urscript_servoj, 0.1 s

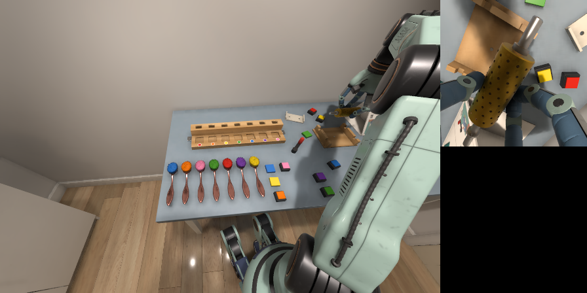R joints 56 28 62 11 82 -42, 360 -462 125, 0 -1 -100, 97 -26 0, 21, tips 0 -43 146, 7 3 146, -4 3 147. Torso joints 72. Base. Camera 77 185 507, 57 -20 -80, -34 -94 0
servoj([0.9709, 0.4933, 1.0888, 0.1851, 1.4258, -0.7249])
rq_move(218)
set_thumb([0.000, -0.043, 0.146])
set_index([0.007, 0.003, 0.146])
set_middle([-0.004, 0.003, 0.147])
set_torso([0.072])
set_base([0.000, 0.000, 0.0000])

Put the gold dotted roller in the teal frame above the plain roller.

servoj([1.0151, 0.5049, 0.9487, 0.1885, 1.5635, -0.7449])
set_thumb([0.000, -0.029, 0.143])
set_index([-0.009, -0.005, 0.136])
set_middle([0.012, -0.007, 0.135])
